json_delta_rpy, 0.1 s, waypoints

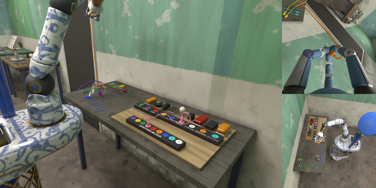R 535 316 594, 33 81 -48, -7 53 85, 6, tips 0 -8 145, 12 4 146, -12 6 145. Base. Camera -144 -814 558, 65 66 -37, 71 -70 1

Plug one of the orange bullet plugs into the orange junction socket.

{"arm": {"position": {"x": 0.3, "y": -0.1, "z": 37.6}, "rotation": {"roll": 5.3, "pitch": 7.2, "yaw": -2.5}, "grip": 0.00, "thumb": {"thumb_x": 0.0, "thumb_y": 8.0, "thumb_z": -4.4}, "index": {"index_x": -16.3, "index_y": -6.4, "index_z": -9.0}, "middle": {"middle_x": 14.0, "middle_y": -6.6, "middle_z": -7.9}}, "base": {"forward": 0.4, "left": -0.2, "turn_left": 0.0}}
